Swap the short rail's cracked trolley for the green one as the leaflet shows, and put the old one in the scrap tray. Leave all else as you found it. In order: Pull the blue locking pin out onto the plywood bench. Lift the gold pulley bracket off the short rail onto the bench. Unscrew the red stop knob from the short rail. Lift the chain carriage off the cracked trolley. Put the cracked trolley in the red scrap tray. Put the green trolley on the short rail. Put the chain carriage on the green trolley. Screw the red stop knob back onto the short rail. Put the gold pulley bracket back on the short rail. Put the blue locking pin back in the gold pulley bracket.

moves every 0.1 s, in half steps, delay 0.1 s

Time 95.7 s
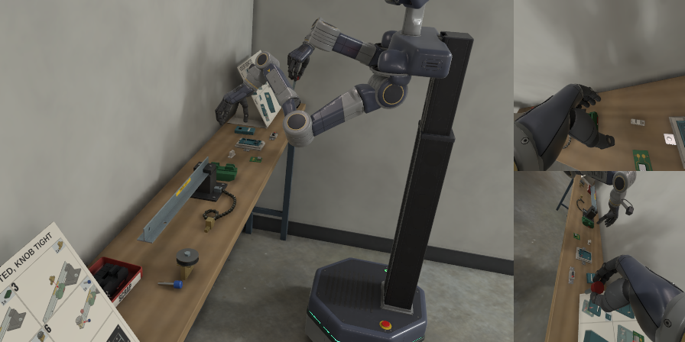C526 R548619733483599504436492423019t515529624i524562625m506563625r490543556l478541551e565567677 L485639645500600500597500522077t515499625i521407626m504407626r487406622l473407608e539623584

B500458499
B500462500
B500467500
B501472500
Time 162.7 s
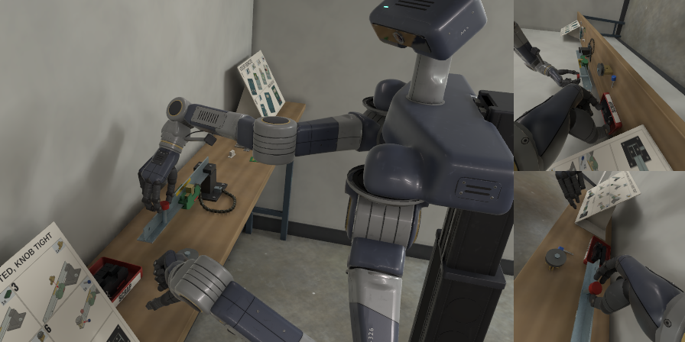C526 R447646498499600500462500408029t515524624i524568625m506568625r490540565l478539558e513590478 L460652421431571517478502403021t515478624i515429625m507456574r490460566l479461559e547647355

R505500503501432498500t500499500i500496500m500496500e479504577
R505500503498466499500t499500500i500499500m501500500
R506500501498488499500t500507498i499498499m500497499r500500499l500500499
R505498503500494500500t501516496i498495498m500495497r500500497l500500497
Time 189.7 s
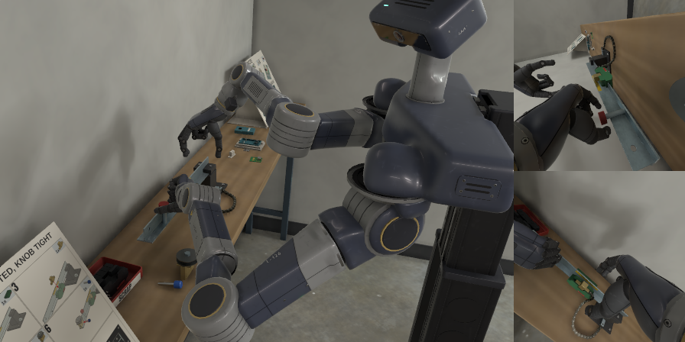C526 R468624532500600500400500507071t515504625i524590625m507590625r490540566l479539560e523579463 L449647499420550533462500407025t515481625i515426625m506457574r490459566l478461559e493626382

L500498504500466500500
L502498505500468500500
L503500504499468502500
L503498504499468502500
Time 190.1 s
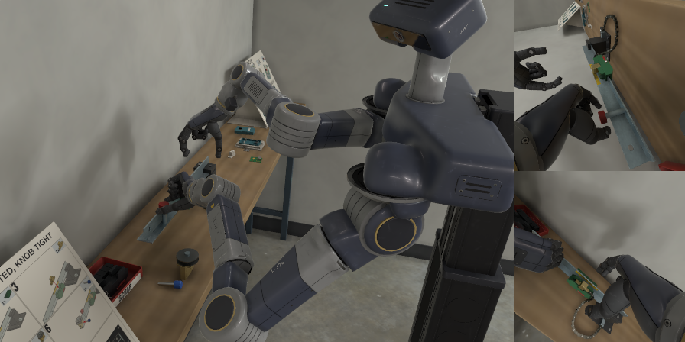C526 R468624532500600500400500507071t515504625i524590625m507590625r490540566l479539560e523579463 L449647499414551509489500401025t515481625i515426625m506457574r490459566l478461559e499641395

L503498504499468502500
L503498504499470502500
L503498504500478500500
L503498504500486500500
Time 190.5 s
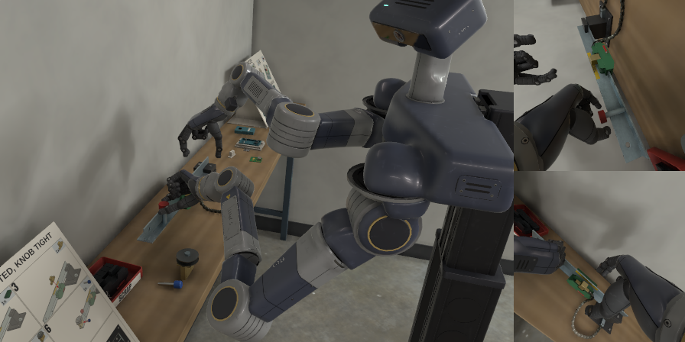C526 R468624532500600500400500507071t515504625i524590625m507590625r490540566l479539560e523579463 L449647499414550492509500400025t515481625i515426625m506457574r490459566l478461559e501643403

L502498501501492503500
hold
hold
Lt500498500
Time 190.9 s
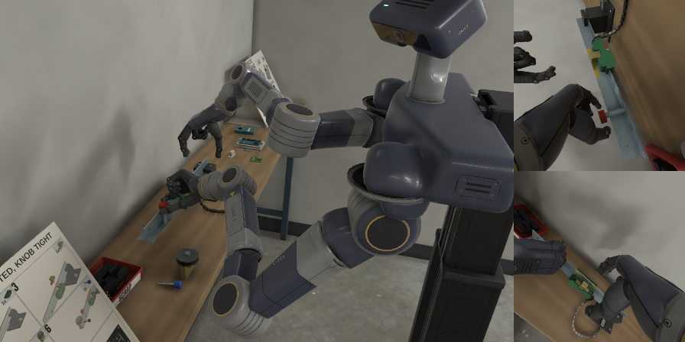C526 R468624532500600500400500507071t515504625i524590625m507590625r490540566l479539560e523579463 L449647499414550488514500401025t515481625i515426625m506457574r490459566l478461559e501643406

Lt500494500i500504500
hold
Lt499495500
Lt499495500i499504500
Lt499495500i499504500
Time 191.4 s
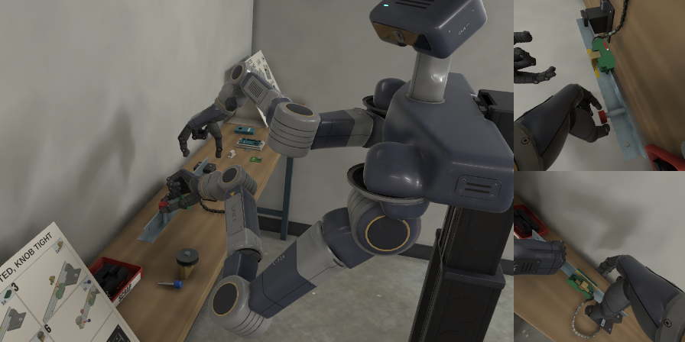C526 R468624532500600500400500507071t515504625i524590625m507590625r490540566l479539560e523579463 L449647499414550488514500401018t515476625i516429625m506457574r490459566l478461559e501643406

Lt500495500
Lt500500499i500505500
Li500505500
Li500505500
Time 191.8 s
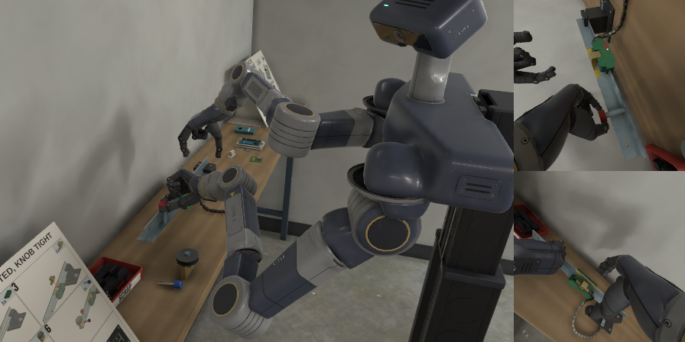C526 R468624532500600500400500507071t515504625i524590625m507590625r490540566l479539560e523579463 L449647499414550488514500401013t515473625i515432625m506457574r490459566l478461559e501643406

Lt500499500i500501500
Lt502482496i503516495m500500499r500500499l501500499
Lt504468488i505529487m501500497r500500497l501500497
hold
Lt503469488i504530487m500500497r500500497
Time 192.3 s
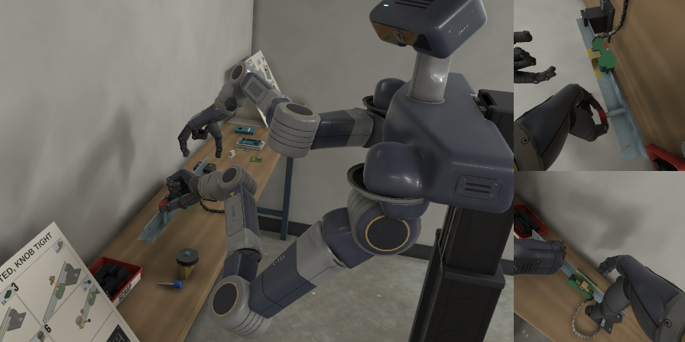C526 R468624532500600500400500507071t515504625i524590625m507590625r490540566l479539560e523579463 L449647499414550488514500401010t515471624i516436625m506457573r490459565l479461558e501643406

L504502500498508499500t503466486i504533484m500500497r500500497l501500498
L504502500498522499500t504463483i505537481m500500497l501499498
L504500497500532500500t505460480i507538479m500500497r500500497l500499498
L502500496500534500500m500500497l500500498
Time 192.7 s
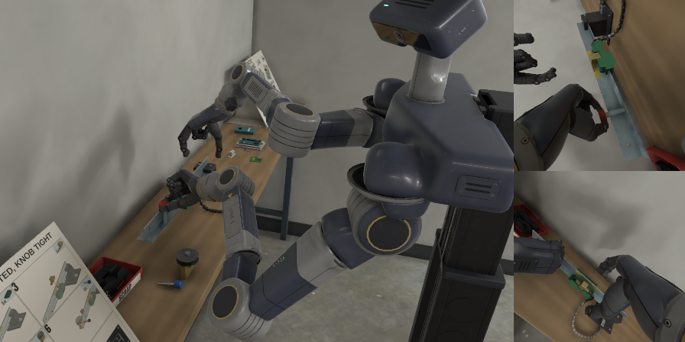C526 R468624532500600500400500507071t515504625i524590625m507590625r490540566l479539560e523579463 L449647499414550494507500400009t515471624i515437625m507457569r490460561l479461555e501643403

L501500498500534500500m500500497r500499497l500500498e486476450
L503500499500536500500t504462482i508540478m500500497l500499498
L504500500500536500500
L506500501501536498500m500499498r499499498l500499499
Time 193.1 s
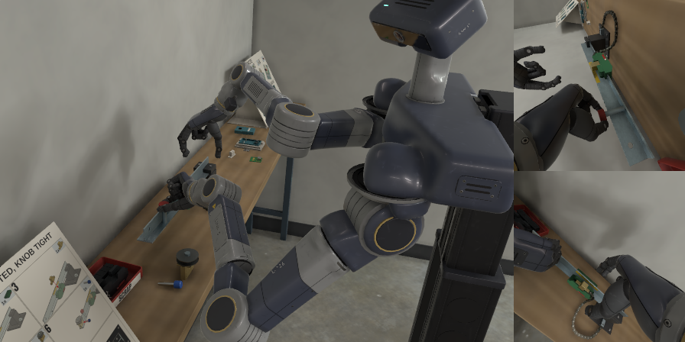C526 R468624532500600500400500507071t515504625i524590625m507590625r490540566l479539560e523579463 L448647498415550515482500402008t516469623i515436625m507456565r490459558l479460553e499639392

L509500500501536498500
L512500499500536500500
L512500499498534499500e465410468
L515500497499530497500e474422477
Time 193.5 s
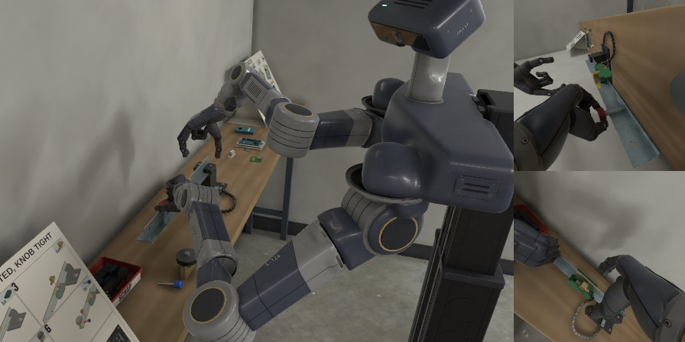C526 R468624532500600500400500507071t515504625i524590625m507590625r490540566l479539560e523579463 L447647499421549536458500409006t515468623i515437625m507456563r490458556l478459552e493626382

L514500494499528497500e487454486
L513500493498530499500e501500498
L516498495498532499500e512532504
L519498494500522500500e509528505
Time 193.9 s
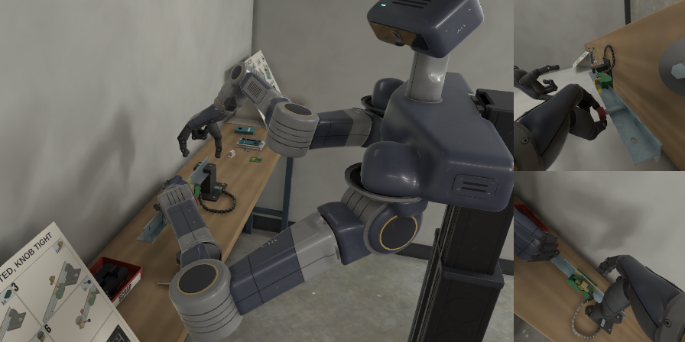C526 R468625533500600500400500507071t515504625i524590625m507590625r490540566l479539560e523579463 L446647499430550551441500419003t515465623i515439625m507456563r490458556l478459551e490616379

Le504512500
hold
hold
L505496498500500500500
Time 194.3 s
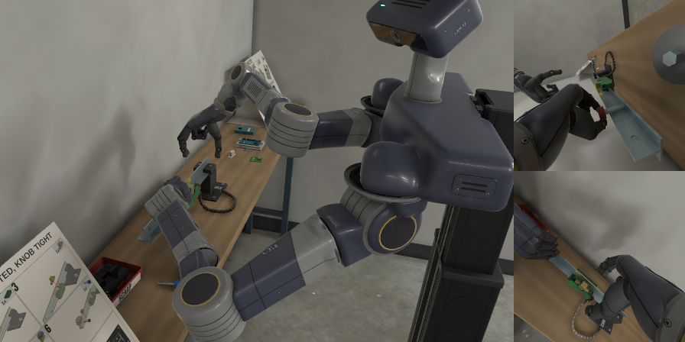C526 R468625533500600500400500507071t515504625i524590625m507590625r490540566l479539560e523579463 L446647500434549557434500425002t515465623i516439625m507456563r490458556l478459551e491619380

hold
Lt505468483i507533481m500499500r500499499l500499499
hold
Lt503475488i505527486
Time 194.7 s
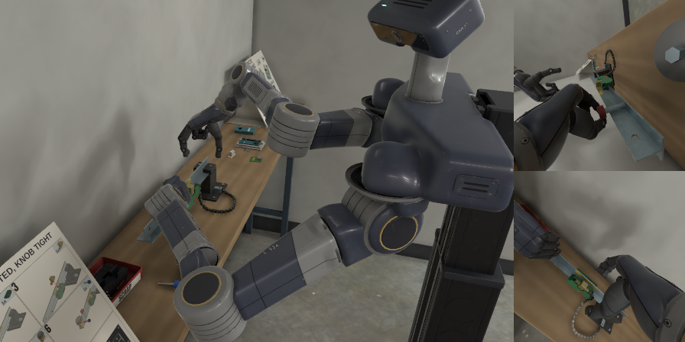C526 R468624533500600500400500507071t515504625i524590625m507590625r490540566l479539560e523579463 L445647500434549557435500424000t515462622i516442624m507455563r490458556l478459551e491620381

Lt501490496i502511496l500501501
Lt500501500i500499500m500501500r500501501
Lt500502500i500499500
Lt500502500i500498500
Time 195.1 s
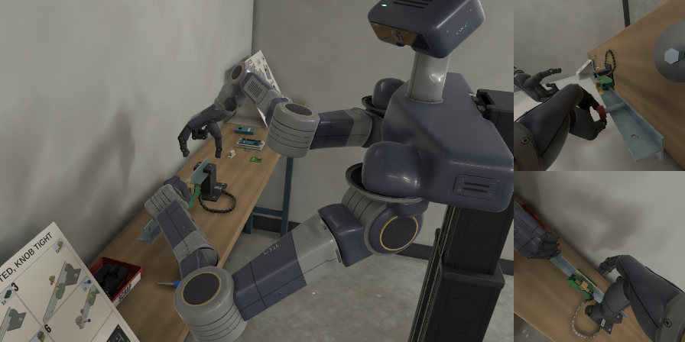C526 R468624532500600500400500507071t515504625i524590625m507590625r490540566l479539560e523579463 L446647500434549557435500424003t515465622i516439624m507455563r490458556l478459551e491620381

Lt500503500i500498500
Lt501513501i500489500m500502503r500501504l501501502
Lt501516501i500487500m500502507l501502503
Li500488500m500502507l501501505
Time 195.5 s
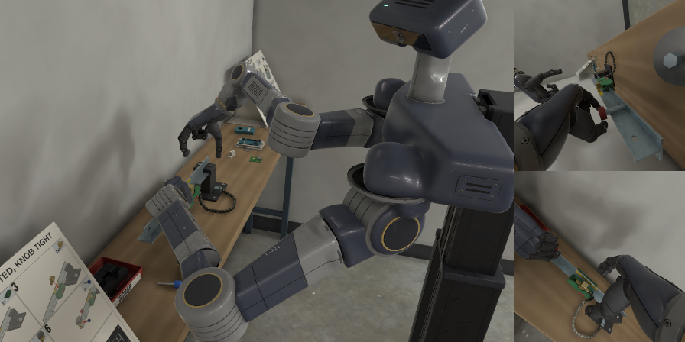C526 R468624532500600500400500507071t515504625i524590625m507590625r490540566l479539560e523579463 L447647499434549557434500425015t515473623i516431625m507457564r490459559l478460553e491620380

Lt500505501i500497501m500500506r500500505
Lm499498505l500500502
Li500503500r500500504l500500502
Lt500499500
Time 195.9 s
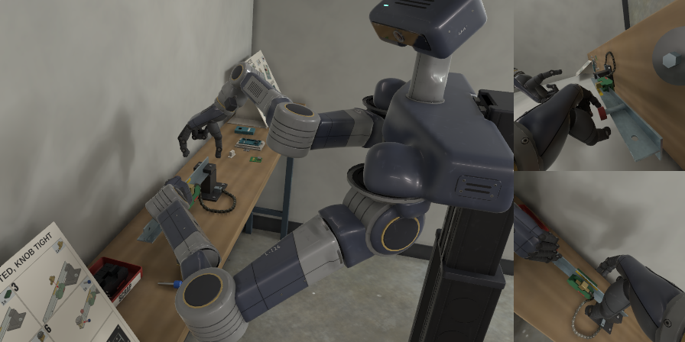C526 R468624532500600500400500507071t515504625i524590625m507590625r490540566l479539560e523579463 L447647499434549557434500425027t515482624i515424626m506457573r490460564l478461557e491620380

Lm500500501r500500502l501500502
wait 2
L505498498
L526488482498502499500
L548476460t500497500i500502500e511476454
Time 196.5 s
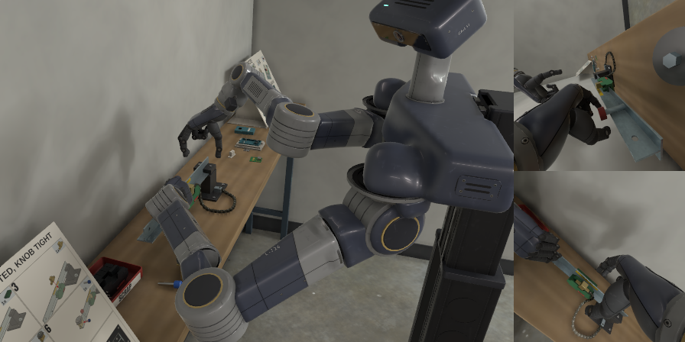C526 R468624532500600500400500507071t515504625i524590625m507590625r490540566l479539560e523579463 L447647499434549557434500425025t515481624i516425625m506457574r490460566l479461559e491620380

L548478440497496496500t500492499i500507499r500500499e520472436
L534488428497490494500t500498500i500501500r500501500e529478434
L520502416498486492500t501490498i501509498m500500499r500500499e539480428
R502500496 L511510406496482491500t502478494i503522494m500500497r500500497l500500498e548482426
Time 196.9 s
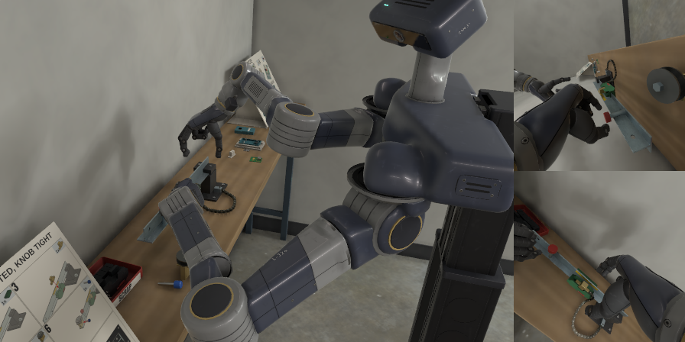C526 R468624532500600500400500507071t515504625i524590625m507590625r490540566l479539560e523579463 L455643487434552554437501423018t515476624i516430625m506457574r490460566l479461559e495615367

R501508464500502500500 L508512400495478488500t500498500i500502500m500500501r500499500l500500501e556486428
R500518423500506500500 L508512400495478488500t499509502i498491502r500500501e564490432
R501522401500508500500 L509512398496480491500m500500502e567488438
R502522399500508500500 L509510398496480491500
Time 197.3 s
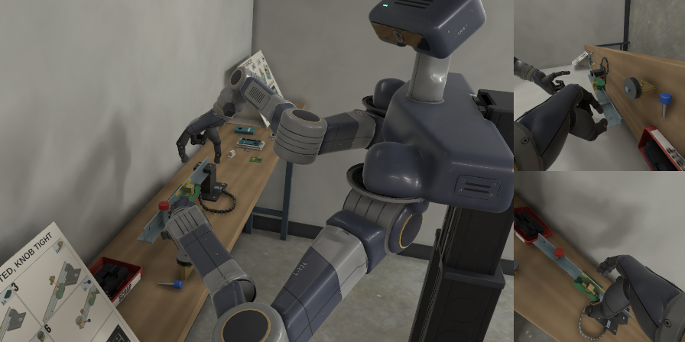C526 R468626524500600500400500509071t515504625i524590625m507590625r490540566l479539560e528581457 L457646465431558543449503414009t516470623i516435624m506457574r490459565l479461559e508611351

R503524402500510500500 L510512401495478488500
R501524405500510500500e574530446 L508514404495478488500e575490456
R501524405500508500500e571526456 L507512406494480490500e573490464
R499524404500506500500e567530463 L507510411496482491500e570490471
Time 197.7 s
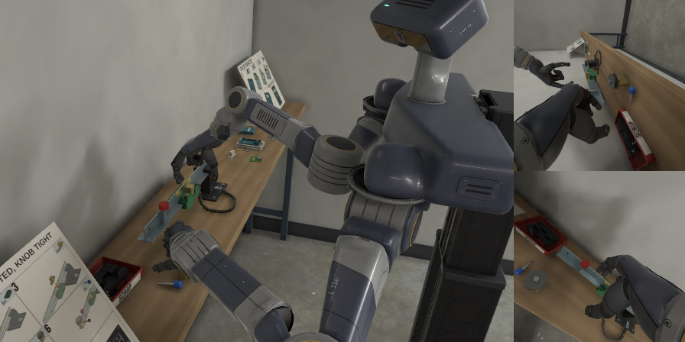C526 R468632502500600500401500516071t515504625i524590625m507590625r490540566l479539560e544588443 L459649442430565530464504407020t515478624i515429625m506457574r490460566l479461560e525609339

R499532413500506500500e558534472 L506510426495484493500e559496479
R498542427500506500500e546534482 L504508441497486494500e545498488
R498552444e532538490 L505504462498490495500
R496558461e521536495 L503502477
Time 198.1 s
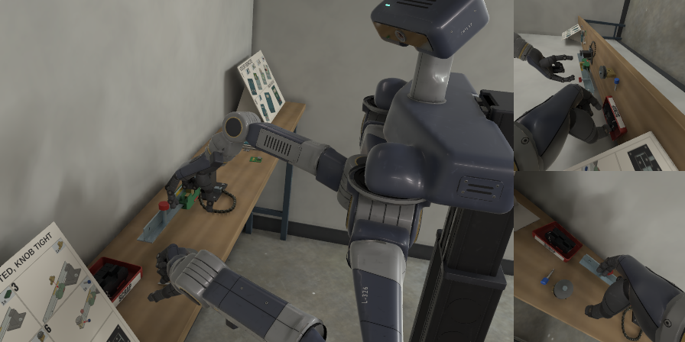C526 R467640481500600501402500521071t515504625i524590625m507590625r490540566l479539560e558597436 L460652423431570519477503403020t515478624i515429625m506457574r490460566l479461560e540608334

R496556473e514534499 L502500492498498499500
R496550478e512528499 L501498498
R499536486
R501520494
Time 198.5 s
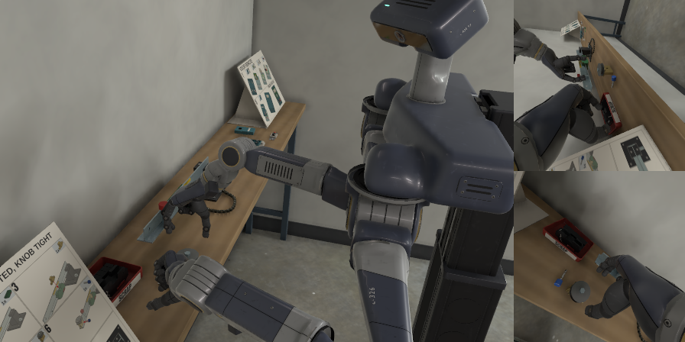C526 R466651475500600501402500521071t515504625i524590625m507590625r490540566l479539560e560602436 L460652421432571517478503402020t515478624i515429625m506457574r490460566l479461560e541608334

R502508496
hold
hold
hold
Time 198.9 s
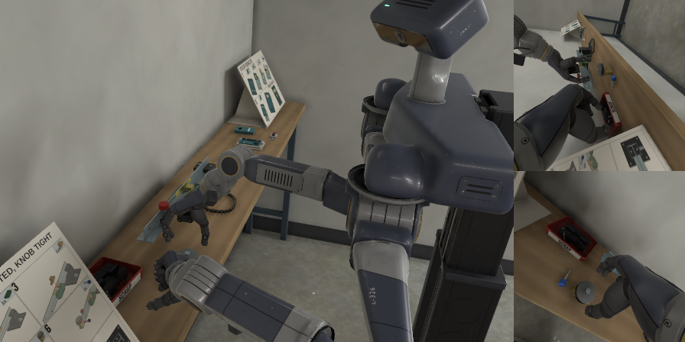C526 R466654474500600500402500521071t515504625i524590625m507590625r490540566l479539560e561604436 L460652421431571517478503402020t515478624i515429625m506457574r490460566l479461560e541608334

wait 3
R503498504
L501498503
R503500504
hold
hold
R504520502500506500500
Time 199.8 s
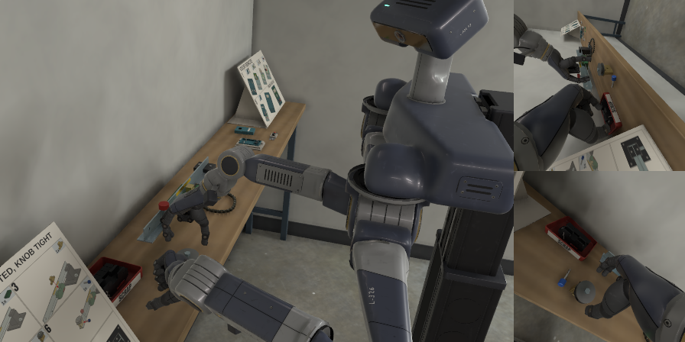C526 R466654474500600500402500521071t515504625i524590625m507590625r490540566l479539560e561604436 L460652421431571517478503402020t515478624i515429625m506457574r490460566l479461560e541608334

R504542502499508502500
R504548502499506502500
R504542502e503518504
R504532500
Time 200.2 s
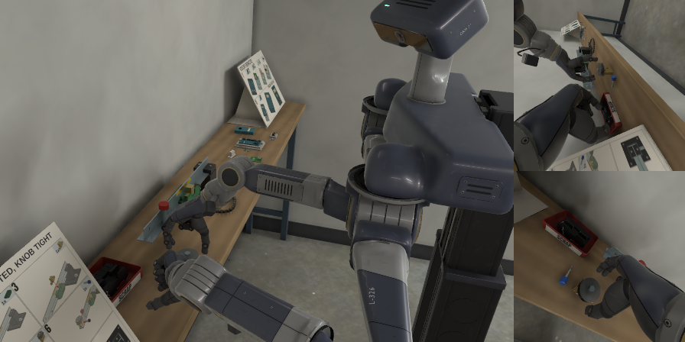C526 R466662474500600500403500525071t515504625i524590625m507590625r490540566l479539560e562609437 L460652421431571517478503402020t515478624i515429625m506457574r490460566l479461560e541608334

R502520501
R502510501
hold
hold
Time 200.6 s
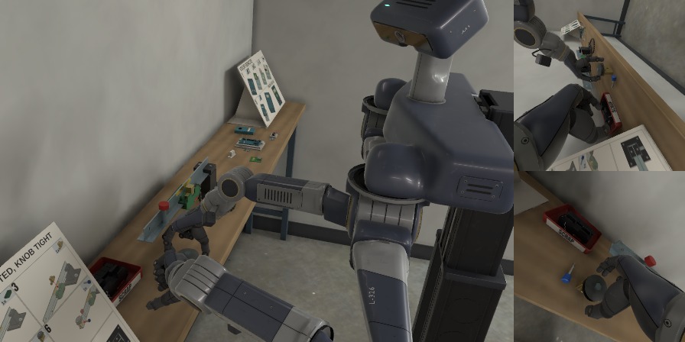C526 R466667474500600500403500525071t515504625i524590625m507590625r490540566l479539560e562611437 L460652421431571517478503402020t515478624i515429625m506457574r490460566l479461560e541608334

Rt500503500i500495500m500496500
Rt500504500i500494500m500495500
Ri500494500m500495500
Rt500503500i500494500m500495500
Rt500503500i500495500m500495500
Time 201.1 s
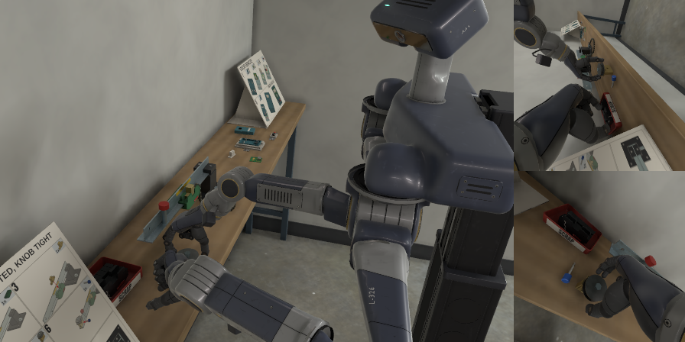C526 R466667474500600500403500525063t515507625i524585625m507585625r490540566l479539560e562611437 L460652421431571517478503402020t515478624i515429625m506457574r490460566l479461560e541608334

R504500502t500503500i500495500m500495500
Rt500503500i500495500m500495500
Rt500504500i500495500m500495500
Rt500504500i500495500m500495500
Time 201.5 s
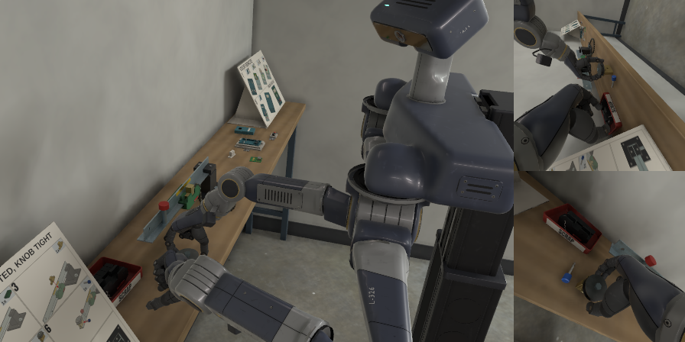C526 R466667474500600500403500525053t515510625i524578625m507579625r490540566l479539560e562611437 L460652421431571517478503402020t515478624i515429625m506457574r490460566l479461560e541608334

Rt500504500i499500500m500495500
Rt500504500m500495500
Rt500500499i499500500m500499500
Rt501508499i500495500m500496499r500500499l500501499
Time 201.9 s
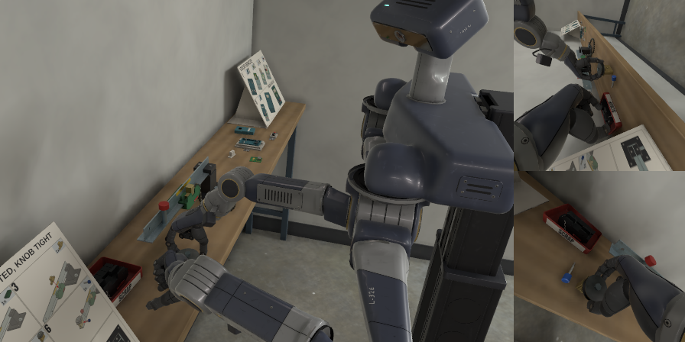C526 R466667474500600500403500525047t515513625i523577625m507575626r490540566l479539560e562611437 L460652421431571517478503402020t515478624i515429625m506457574r490460566l479461560e541608334

Rt501516498i500491499m499493498r500500497l500500497
Rt501522496i499489498m499490496l501500497
Ri499489498r500500497l501500497
R502498501t502522496i499487498m500488497r500500497l501501497
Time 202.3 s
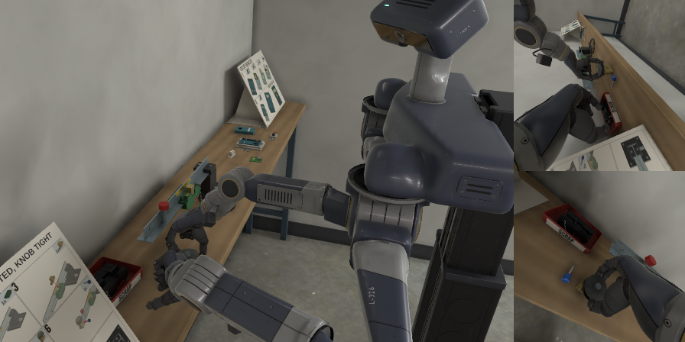C526 R466667474500600500403500525043t515516624i524575625m506573625r490540563l479539557e562611437 L460652421431571517478503402020t515478624i515429625m506457574r490460566l479461560e541608334

Rr500500497
Rr500500497l500500498
Rm500489497r500500497l500500498
hold
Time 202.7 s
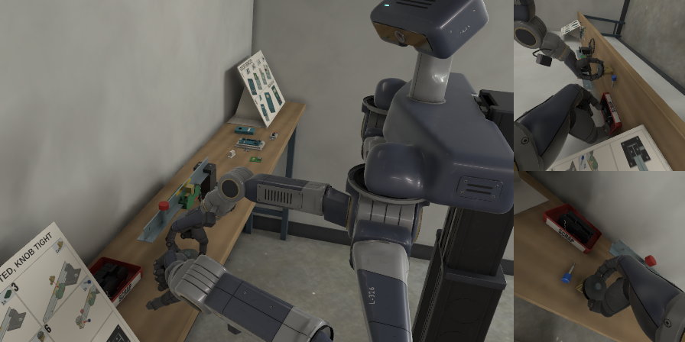C526 R466667474500600500403500525043t515516624i524575626m506573625r490540560l479540554e562611437 L460652421431571517478503402020t515478624i515429625m506457574r490460566l479461560e541608334

Rr500501498l500501498
hold
hold
R502454501r499501499l500501499
R502410501e494450490
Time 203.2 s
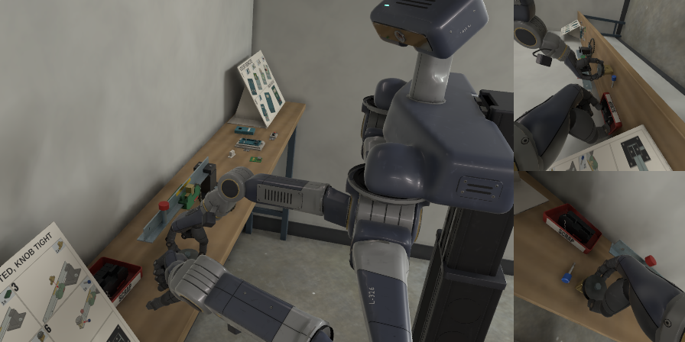C526 R466666474500600500403500525043t515516624i524575626m506573625r491541558l479541552e562611437 L460652421431571517478503402020t515478624i515429625m506457574r490460566l479461560e541608334

R504390502e494442490
R501394503r500501499e492444494
R490408506
R478426511
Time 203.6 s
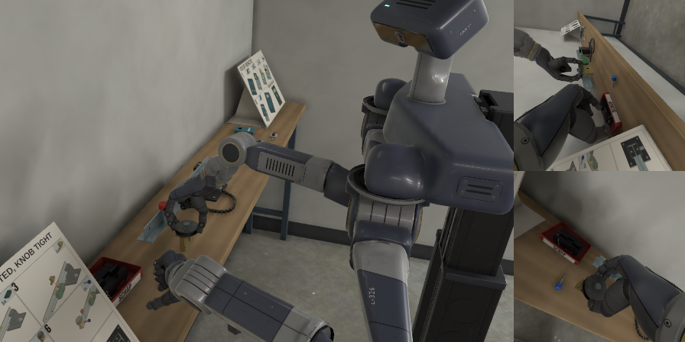C526 R466643474499600500403499525043t515516624i524575626m506573625r490542556l478541551e561600435 L460652421431571517478503402020t515478624i515429625m506457574r490460566l479461560e541608334

R461452518
R448474522
R438488526e440484527
R433494528
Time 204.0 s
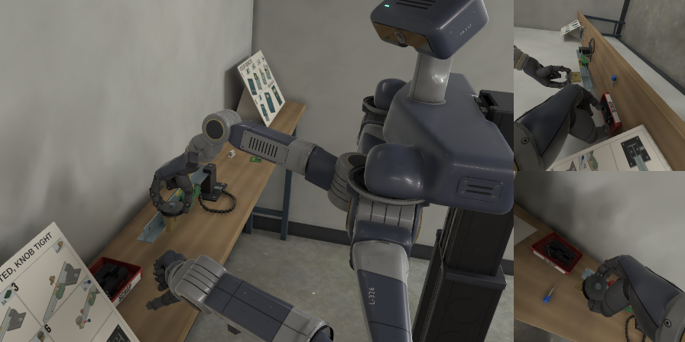C526 R454634479500600500403500525043t515516624i524575626m506573625r490542556l478541551e548593440 L460652421431571517478503402020t515478624i515429625m506457574r490460566l479461560e541608334

R433498528
R441502525
R466506516
R490508506
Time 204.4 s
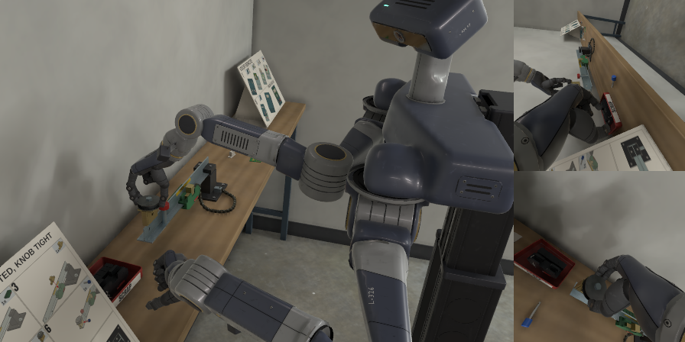C526 R442635483500600500403500525043t515516624i524575626m506573625r490542556l478541551e538593446 L459652421431571517478503402020t515478624i515429625m506457574r490460566l479461560e541608334

R502506501
hold
R504500502
hold
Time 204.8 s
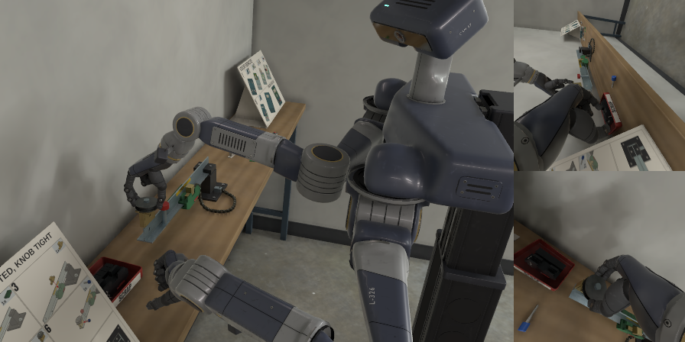C526 R441636483500600500403500525043t515516624i524575626m506573625r490542556l478541551e537594447 L460652421431571517478503402020t515478624i515429625m506457574r490460566l479461560e541608334

hold
hold
hold
R503504499503498504500
R503510499506496506500
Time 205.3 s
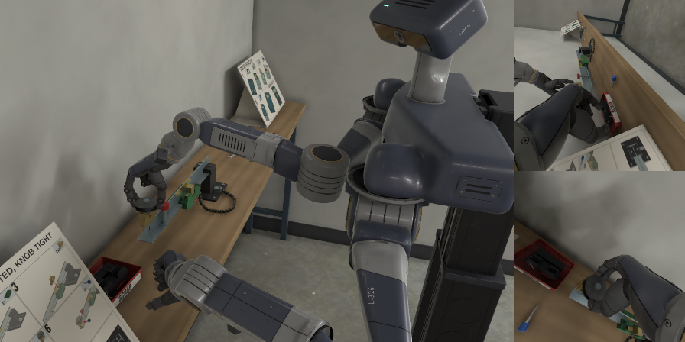C526 R441637484500600500403500525043t515516624i524575626m506573625r490542556l478541551e537594447 L460652421431571517478503402020t515478624i515429625m506457574r490460566l479461560e541608334

R504512502504496505500e507504495
R504510502e500502500
Re496502503
Ri498487497r500501499
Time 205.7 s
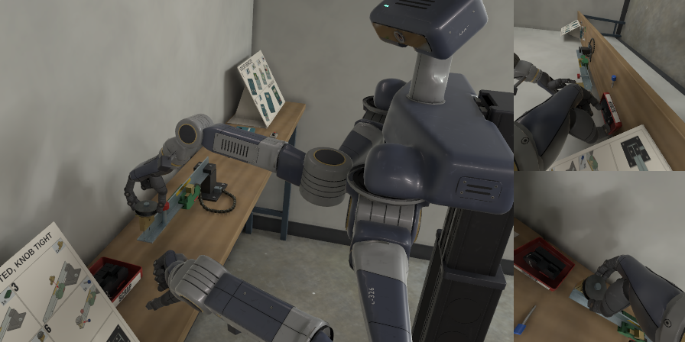C526 R441639484497600503403496523043t515516624i524575626m506573625r490542556l478541551e539596446 L460652421432571517478503402020t515478624i515429625m506457574r490460566l479461560e541608334

hold
hold
R504514502 L511508531498498504500t500497500i500502500l500500499
R504528502 L519520558499498506500t501490498i501508498m500500498r500500498l500500498
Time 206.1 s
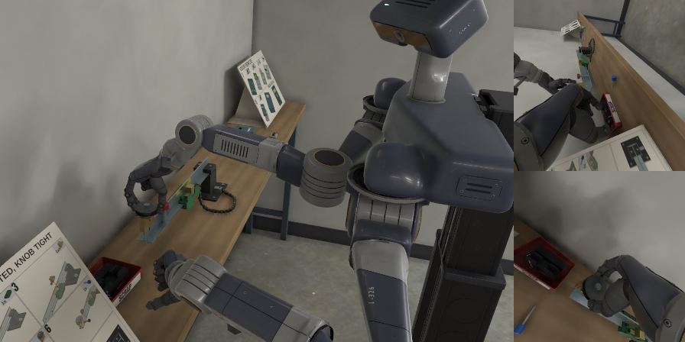C526 R441640484497600503403496523043t515516624i524574625m506573625r490543556l478541551e539596446 L460652421431571517478503402020t515478624i515429625m506457574r490460566l479461560e541608334

R503528506 L521522570501498507500t500496500i500503500m500500499r500500499l500500499
R504520509 L523520571501498507500t500502501i500499501m500500501r500500501l500500501
R504514509 L525520572501498507500r500500501
R506510506 L523520571501498507500t500504500r500500501
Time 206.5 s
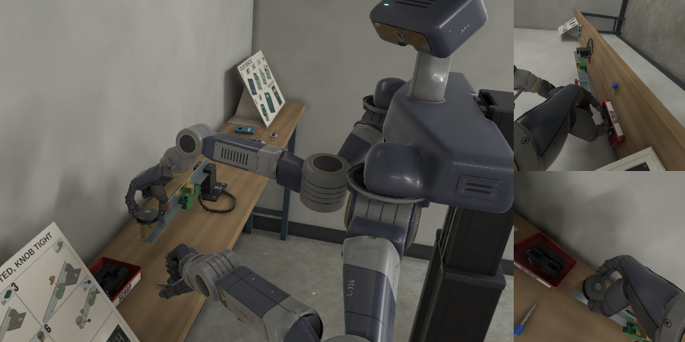C526 R441646485497600503403496523043t515516624i524574625m506573625r490543556l478541551e539600447 L464657437428567516480501402016t515474624i515431625m506457574r490460566l478461559e531613338

R505504503 L521520568500496509500
L521520568500496509500
L520518565501496507500
L519516558499498506500
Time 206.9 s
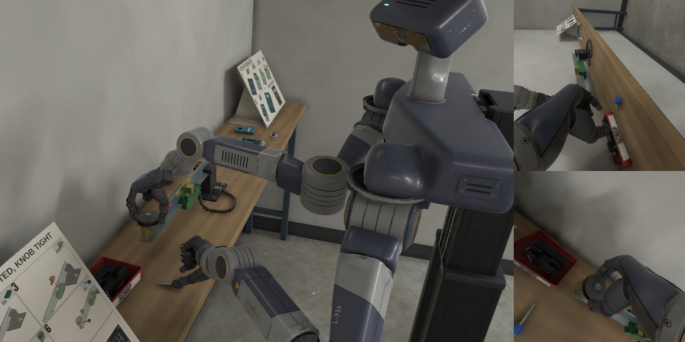C526 R441647485497600503403496523043t515516624i524574625m506573625r490543556l478541551e539600446 L467661450424563514482501402019t515477624i516430626m506457575r490460566l478461560e531632347

L515512540
L509508525500500504500
L505502512
hold
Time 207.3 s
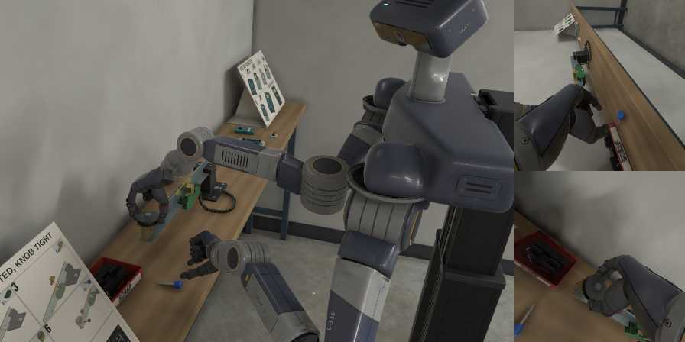C526 R441647485497600503403496523043t516516624i524574625m506573625r490543556l478541551e539600446 L470664459422561513483500401019t515477624i516430626m506457575r490460566l478461560e533644357

L504498502500500500500
hold
Rt500516497i498490498m500492497
Rt500506499i499497499m500497499
Rt500499500i500501500m500501500
Rt500498500i500502500m500502500
Rt500497500i500503500m500503500
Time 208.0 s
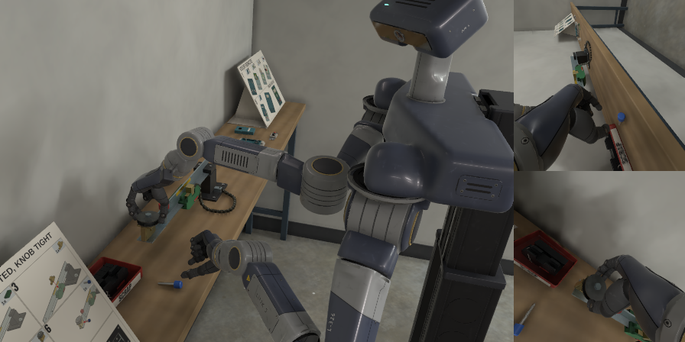C526 R441647485497600503403496523046t516514624i524576625m507574625r490543556l478541551e539600446 L470664459422561513483500401019t515477624i516430626m506457575r490460566l478461560e533644357

Rt500496500i500503500m500504500
Rt500489500i500512500m500514500r500500503l500500503
Rt500492500m500513500r500499503l500499503
Rr500498507l501498506
